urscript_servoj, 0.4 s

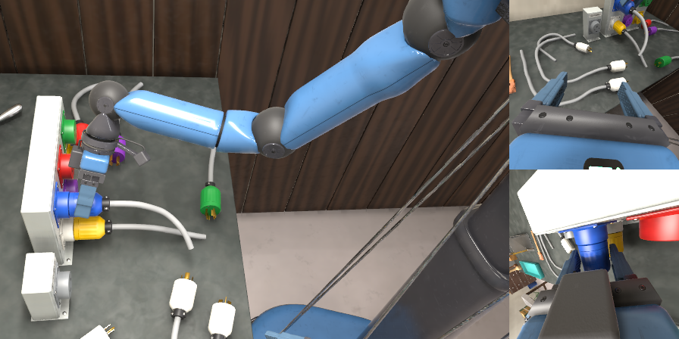R joints 27 26 70 32 -88 -10, 612 -359 963, 35 41 -84, -19 -85 -49, 56. L joints -8 -30 121 45 -47 120, 386 55 990, 61 -62 -50, -74 -67 -7, 94. Torso joints 802. Base. Camera 635 278 1909, -33 -53 -78, -93 34 16
servoj([0.4790, 0.4485, 1.2250, 0.5566, -1.5342, -0.1759]) # right
rq_move(103) # right
servoj([-0.1388, -0.5151, 2.1093, 0.7935, -0.8280, 2.0925]) # left
rq_move(0) # left
set_torso([0.802])
set_base([0.000, 0.000, 0.0000])

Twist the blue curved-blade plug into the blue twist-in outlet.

servoj([0.4256, 0.3985, 1.3345, 0.4122, -1.5095, -0.1402]) # right
servoj([-0.1359, -0.5157, 2.1096, 0.7963, -0.8295, 2.0893]) # left
set_base([0.000, 0.000, -0.0005])
